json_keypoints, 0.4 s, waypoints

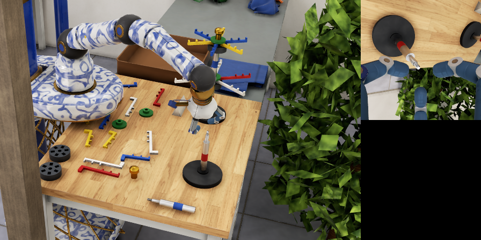R 595 -192 233, -3 46 -89, 25 86 44, 36, tips 0 -26 133, 22 13 132, -23 13 132. Base. Camera 830 -1543 1132, -18 82 -55, 96 27 7
{"arm": {"points": [598.7, -246.9, 339.8, 587.6, -215.8, 221.1, 601.6, -167.7, 245.5], "thumb": [0.0, -25.9, 132.8], "index": [22.3, 12.9, 132.3], "middle": [-22.5, 12.7, 132.4]}, "base": [0.0, 0.0, 0.000]}

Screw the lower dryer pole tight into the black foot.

{"arm": {"points": [613.4, -190.8, 341.2, 616.2, -203.2, 218.6, 601.6, -149.5, 225.7], "thumb": [0.0, -25.7, 132.8], "index": [22.3, 13.2, 132.3], "middle": [-22.5, 12.5, 132.6]}, "base": [0.2, 0.0, 0.000]}
